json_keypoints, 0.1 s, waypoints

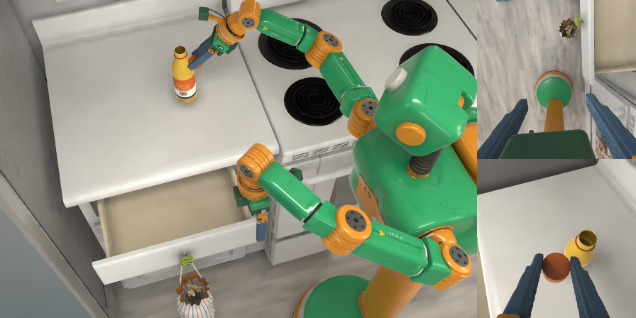R 386 -558 401, 58 -28 -77, -45 -89 -2, 36. L 376 -60 406, 0 0 -100, 0 -100 0, 80. Camera 547 430 1450, -15 -52 -84, -96 29 -1
{"right": {"points": [315.9, -525.1, 493.3, 398.5, -533.1, 402.1, 373.0, -583.2, 400.8]}, "left": {"points": [376.3, -60.6, 526.1, 376.0, -110.5, 406.1, 376.0, -10.5, 406.2]}}

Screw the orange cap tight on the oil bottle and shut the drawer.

{"right": {"points": [302.9, -560.7, 502.5, 373.1, -592.4, 409.9, 362.3, -609.3, 409.7]}, "left": {"points": [376.2, -60.4, 526.1, 375.9, -110.3, 406.1, 375.9, -10.3, 406.2]}}
